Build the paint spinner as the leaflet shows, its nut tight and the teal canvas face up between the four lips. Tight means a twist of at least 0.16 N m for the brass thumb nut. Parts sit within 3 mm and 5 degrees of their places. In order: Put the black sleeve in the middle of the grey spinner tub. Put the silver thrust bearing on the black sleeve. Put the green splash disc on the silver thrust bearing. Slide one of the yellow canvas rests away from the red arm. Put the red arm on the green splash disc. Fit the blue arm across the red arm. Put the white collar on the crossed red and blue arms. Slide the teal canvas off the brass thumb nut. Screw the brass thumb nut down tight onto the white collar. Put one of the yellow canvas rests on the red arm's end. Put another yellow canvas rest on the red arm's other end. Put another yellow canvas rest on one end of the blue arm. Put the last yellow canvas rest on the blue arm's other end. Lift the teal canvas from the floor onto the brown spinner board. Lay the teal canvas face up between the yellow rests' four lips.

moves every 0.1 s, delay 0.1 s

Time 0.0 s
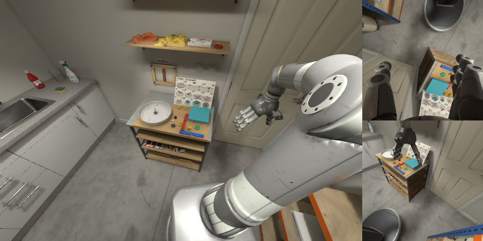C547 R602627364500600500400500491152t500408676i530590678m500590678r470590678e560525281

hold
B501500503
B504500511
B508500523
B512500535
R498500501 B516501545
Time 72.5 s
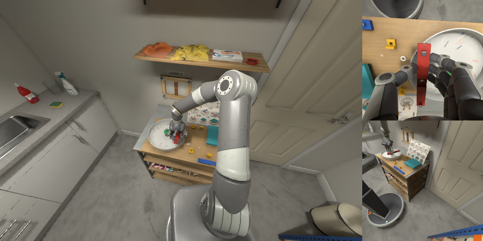C547 R491693390499600500403499524024t500476675i530524677m500524677r470524678e545555339

R452487517
R455490516
R465497512
R479506507
R491508503
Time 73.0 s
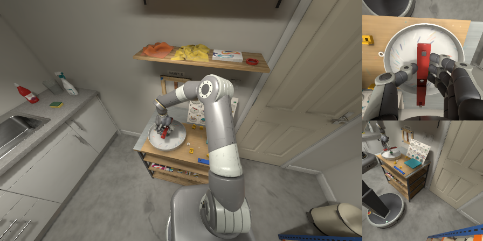C547 R468689397499600500403499524024t500476675i530524677m500524677r470524678e531562344

R498504501
hold
hold
hold
hold
R501504500502500501500
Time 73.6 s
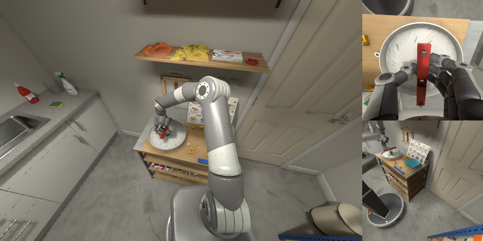C547 R467691398499600500403499525024t500476675i530524677m500524677r470524678e529564346

R502510500503500501500
R502514500
R500516500
R500516500
R500514500
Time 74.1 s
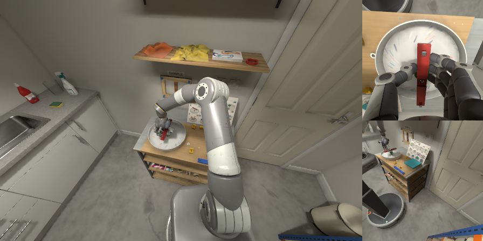C547 R467697398498600502403497524024t500476675i530524677m500524677r470524678e528566347

R500510499
R500506499
R500503500
hold
hold
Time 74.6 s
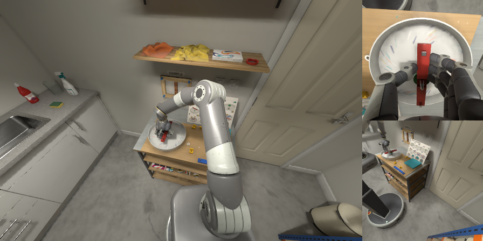C547 R467702398498600502403497524024t500476675i530524677m500524677r470524678e527569349

hold
Rt500509497i500495499m500495499r500494498
Rt500501500i500499500m500499500r500499500
Rt500499500i500501500m500501500r500502500
Rt500498500i500503500m500503500r500503500
Rt500498500i500503500m500503500r500503500
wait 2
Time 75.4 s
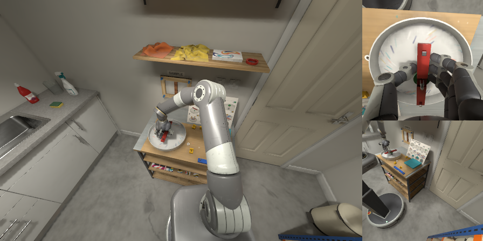C547 R467702398498600503403497524030t500473675i530527678m500527678r470527678e527569349

Rt500497500i500501500r500501500
Ri500501500m500501500r500501500
Rt500497500i500501500r500501500
Rm500501500
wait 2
R501493500
R502484499500499500500t500499501
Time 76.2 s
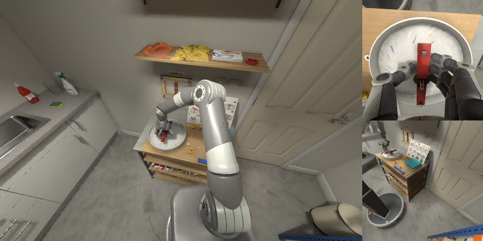C547 R467702398498600503403497524036t500469675i530528678m500529678r470529678e527569349

R508476494500495500500
R517475489500489500500e521481488
R530485483500483499500e529482489
R539498476499477499500e531485489
R543506473499474500500
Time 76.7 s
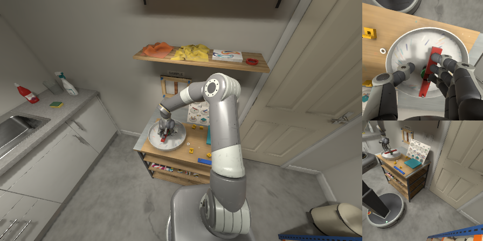C547 R477692392498600503400498504037t500468676i530529678m500529678r470529678e536560343

R545509472499473500500
R546509472499473499500
R545509472499473499500
R545509472500473499500
R546510471500473499500
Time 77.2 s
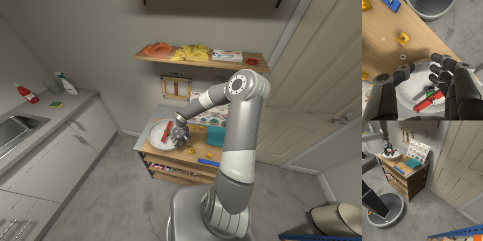C547 R502697376498600501412498453037t500468676i530529678m500529678r470529678e553554336

R546510471499473499500
R545510472499473499500
R545509472500473499500e526496484
R545509472500473499500e525496483
R543512473500474499500e521498486
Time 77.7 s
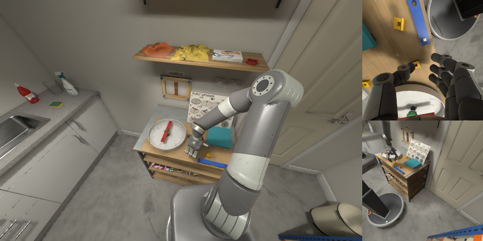C547 R528702361498600500448499415037t500468676i530529678m500529678r470529678e568550327

R539514476500477499500e517501490
R526516483500484499500e510504498
R513515491500492499500e503507506
R505510497
R501503500
